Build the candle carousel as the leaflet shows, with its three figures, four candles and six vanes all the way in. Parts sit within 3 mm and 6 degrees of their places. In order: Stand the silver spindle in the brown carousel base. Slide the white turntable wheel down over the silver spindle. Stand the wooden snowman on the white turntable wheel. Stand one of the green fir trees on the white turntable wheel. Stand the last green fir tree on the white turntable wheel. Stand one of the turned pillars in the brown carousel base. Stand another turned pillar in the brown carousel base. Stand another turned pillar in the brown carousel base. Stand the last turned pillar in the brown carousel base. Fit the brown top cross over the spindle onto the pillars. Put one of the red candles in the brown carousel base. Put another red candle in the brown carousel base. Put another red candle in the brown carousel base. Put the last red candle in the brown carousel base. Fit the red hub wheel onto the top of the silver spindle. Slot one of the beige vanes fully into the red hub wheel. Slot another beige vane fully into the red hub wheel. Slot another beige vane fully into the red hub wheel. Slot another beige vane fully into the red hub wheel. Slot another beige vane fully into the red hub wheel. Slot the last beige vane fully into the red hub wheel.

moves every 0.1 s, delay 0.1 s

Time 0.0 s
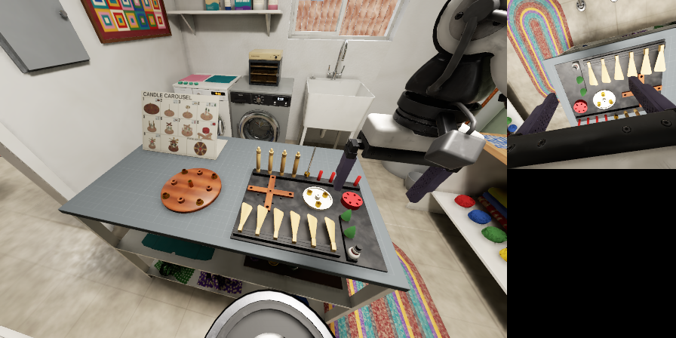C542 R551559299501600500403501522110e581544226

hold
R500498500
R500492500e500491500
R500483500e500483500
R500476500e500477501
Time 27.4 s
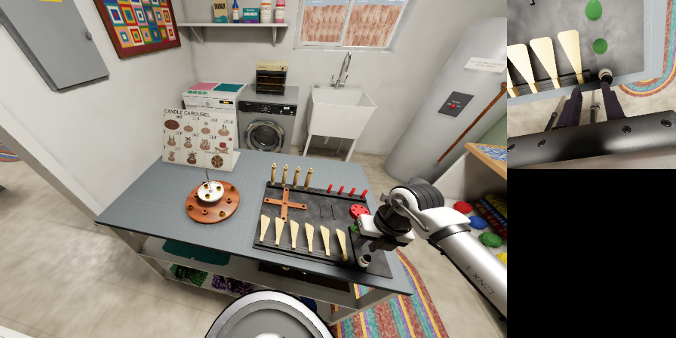C542 R583630305500600502598500478031e585577214

R508508497
R503503499
hold
R499500500
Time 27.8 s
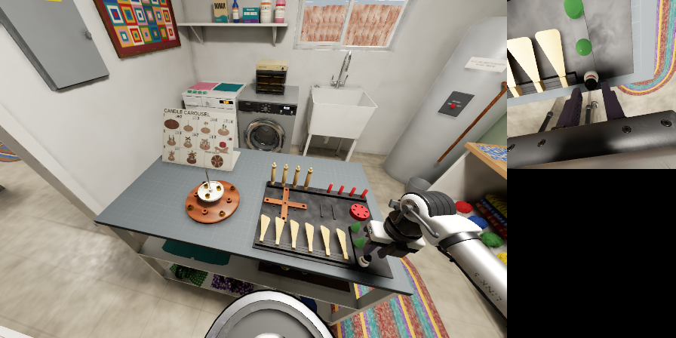C542 R588633303500600500598500478031e585578212

R499501500
R499508500
R498515499500500499500
R498516499
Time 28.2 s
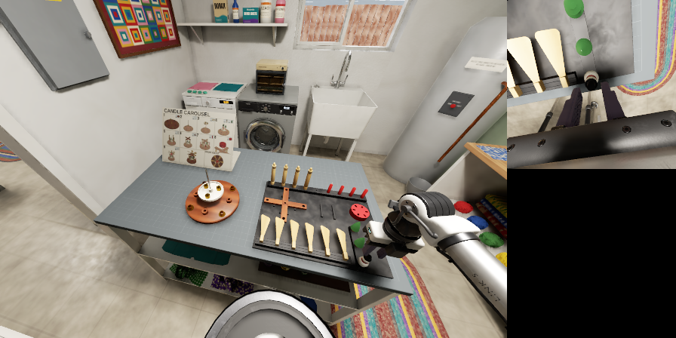C542 R588635302500600500598500478031e585578212

R499513499
R500508499
hold
hold
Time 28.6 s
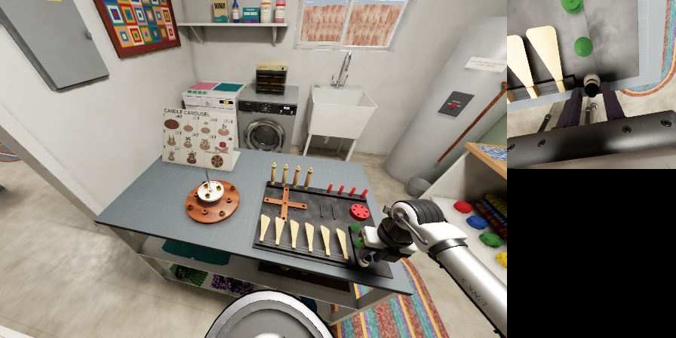C542 R587640302501600500598499478031e585581212

R500500500500500500469
hold
hold
hold
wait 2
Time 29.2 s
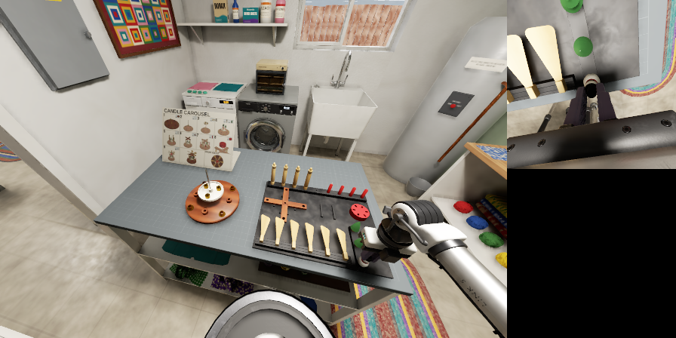C542 R587640302501600500598499478014e585581212

hold
hold
R500492500
R500483500
R498477501
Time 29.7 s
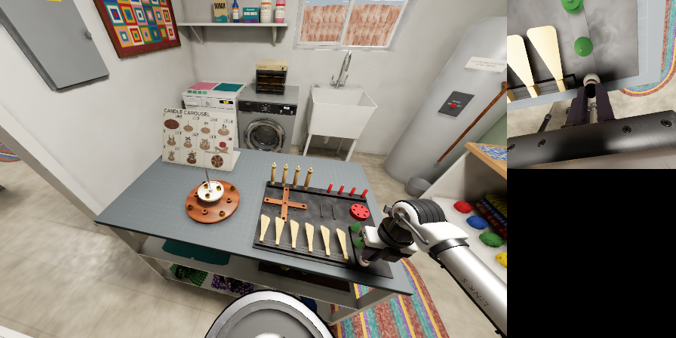C542 R587638302501600500598499478014e585580212

R494475503
R483476507
R471478512
R458481518
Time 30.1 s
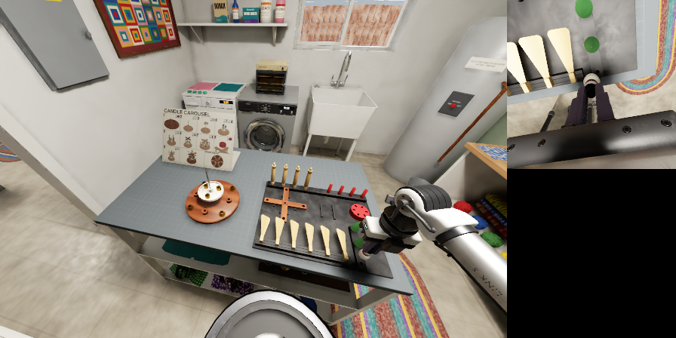C542 R583628304501600500598499478014e585575213

R449485521
R445489523
R444492523500501501500e508491542
R444493523e507493546
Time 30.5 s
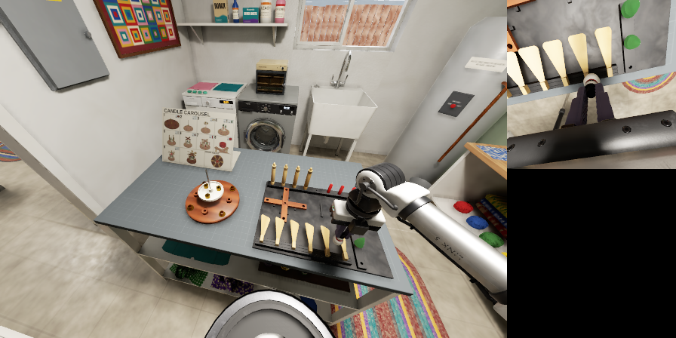C542 R562622313502600500598498478014e588569225

R444494523500500501500
R444494523
R443495523
R444495524
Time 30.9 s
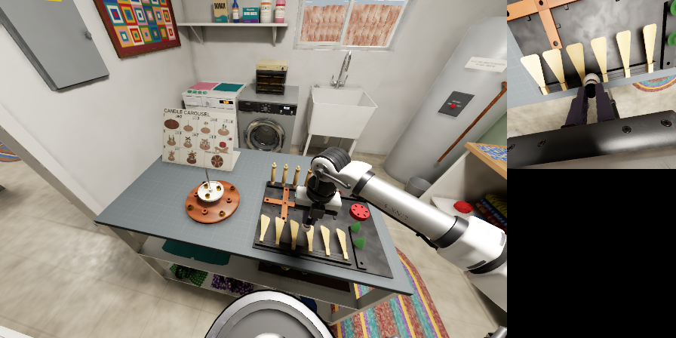C542 R539620323501600500597499478014e590565246

R444496523
R444497523
R444497523
R444497523
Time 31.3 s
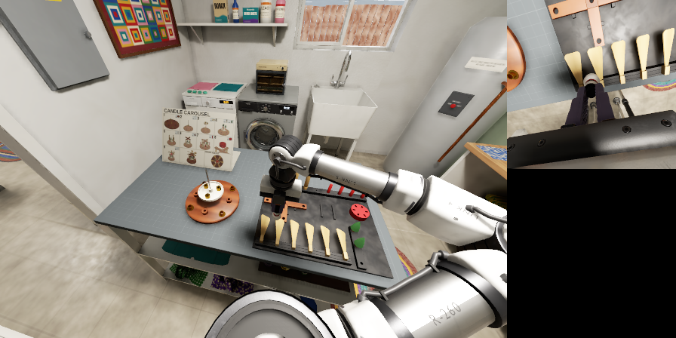C542 R515618333501600500597499478014e585559272

R444498523e468495558
R444498523
R444499524
R444499524
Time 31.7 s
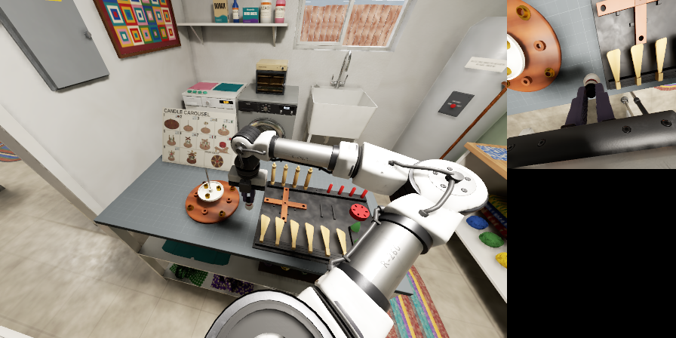C542 R492617343501600500597499478014e572556296

R444500524
R444500524
R445501525
R450502526
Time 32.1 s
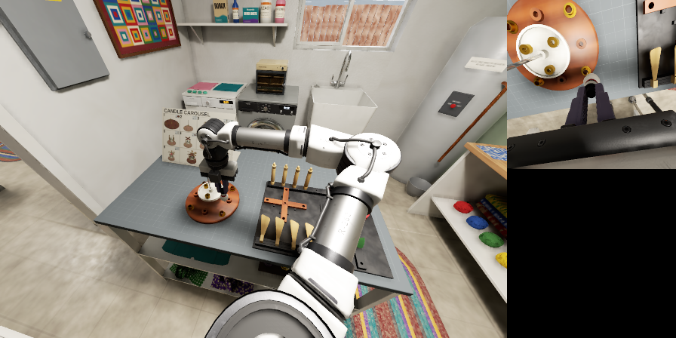C542 R468617353501600500597499478014e553555315

R458503525
R470504521
R482504515
R492503509
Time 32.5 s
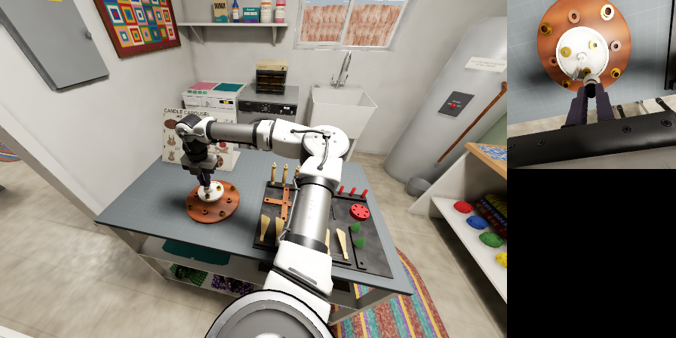C542 R452619363501600500597499478014e536556326

hold
hold
hold
hold
hold
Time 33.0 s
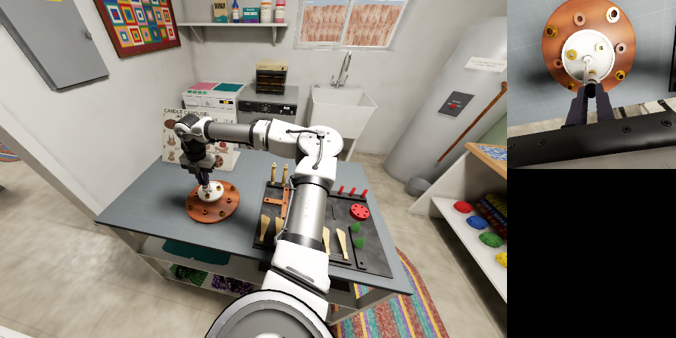C542 R451619364500600501597500478014e533557327

R500502499
R500504498499501501500
R500505498
R501506499
R501506500
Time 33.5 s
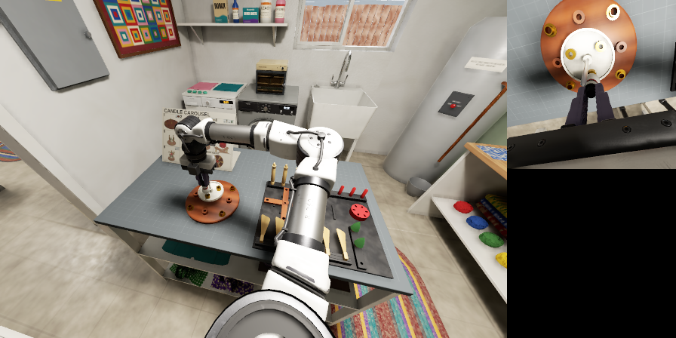C542 R451620364500600500597500477014e534558327

R500506500
R500505500
R500505499
R500506500
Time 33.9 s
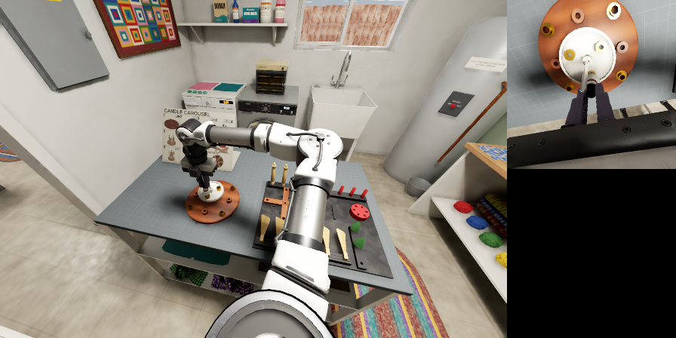C542 R451623364500600500597500477014e534559327

R500506500
hold
R500501499500500501518
hold
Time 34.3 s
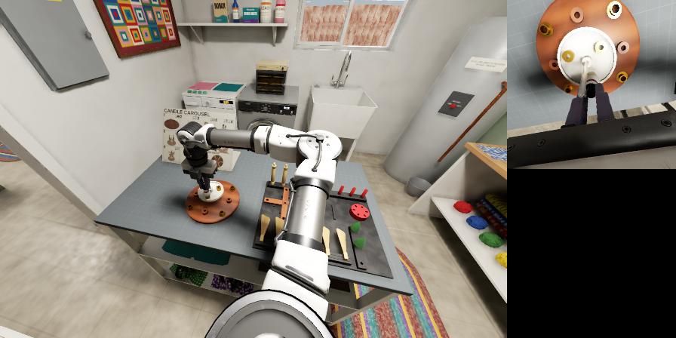C542 R451625364500600500597500477014e534560327

R500500500
hold
hold
hold
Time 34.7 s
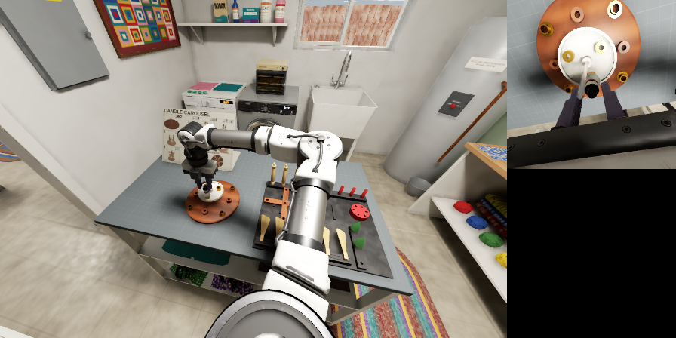C542 R451625363499600500597501477032e535560327

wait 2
R500489500
R501479499
R504475493499501500500e505491495
R511480487
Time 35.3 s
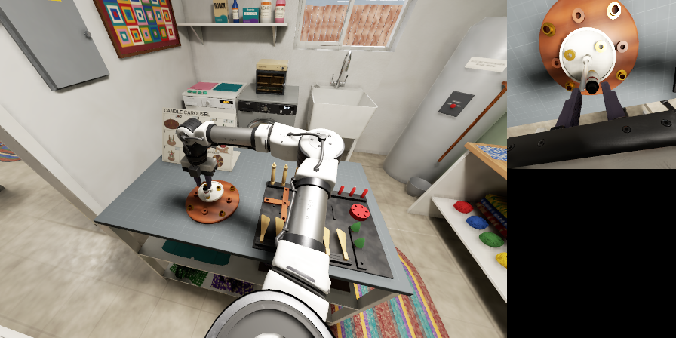C542 R451621363499600500597501477032e535558327

R524486483499502500500
R539491482498502500500
R552497480497503500500
R558501481497503500500
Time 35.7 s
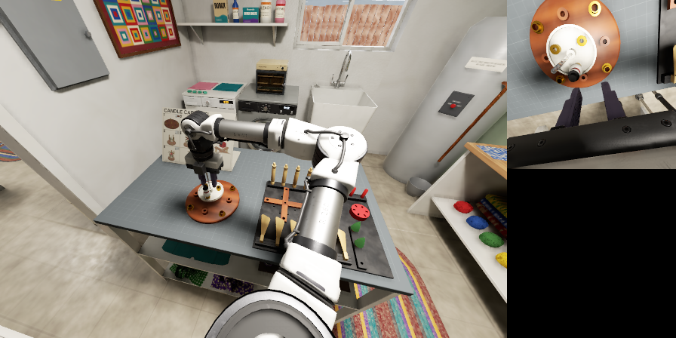C542 R461614357499600498597501474032e544554321

R561504481498503501500
R562505482498503501500e548509459
R562506482497503500500
R561507483497503500500
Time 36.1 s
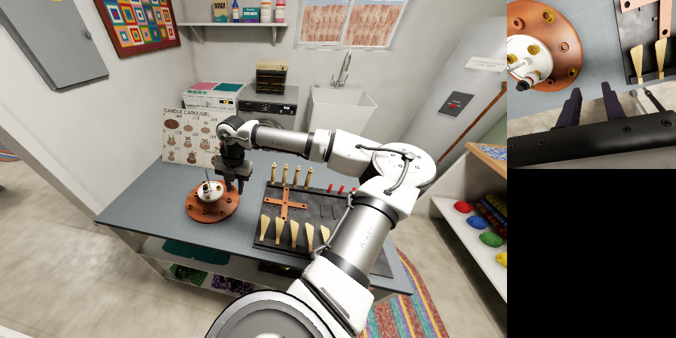C542 R486615349497600496595501470032e565556305

R561507483497503501500
R562506483497503501500
R562506482497503500500
R561506483497504500503e522511452
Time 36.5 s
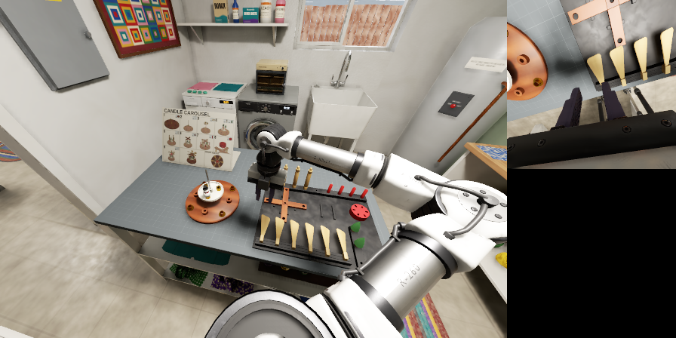C542 R511618341496600492594501466032e580560285

R561507483497504500500
R561507483497503500500
R561507483498503500500
R561507483498503501500
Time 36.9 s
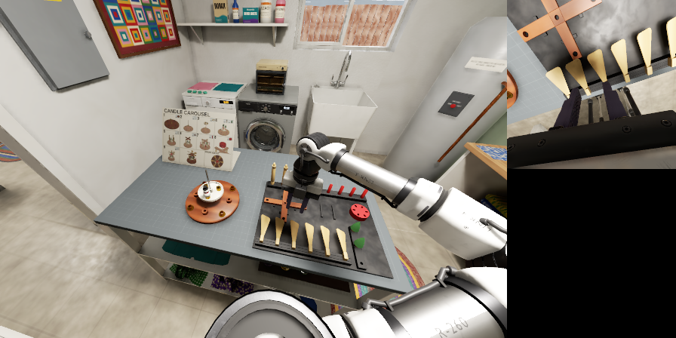C542 R537621334495599488592500461035e588564264

R562508482498503501500
R562508482498503500500
R561509483498503500500
R560510483498502500500
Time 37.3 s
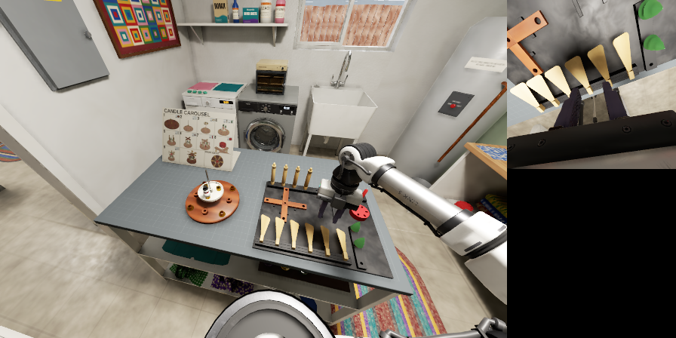C542 R562624326492599486590501457035e590567247

R556513484498502500500e501512480
R549515485498502500500e500510485
R535516488e500508490
R522513492499501499500e500506494
